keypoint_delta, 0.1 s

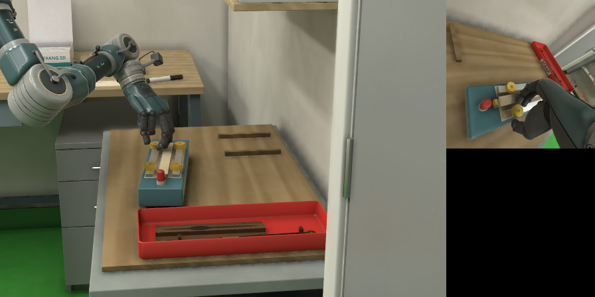R -157 542 1636, -2 100 -1, 73 1 -68, 33, tips 13 23 124, 24 72 125, 5 71 125, -10 41 59, -22 41 53. Base. Camera 623, 0 32 95, 100 0 0

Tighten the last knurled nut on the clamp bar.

R500499500497501503504501496t502499500i500508501m501501500r500500505l501499506 B500500500
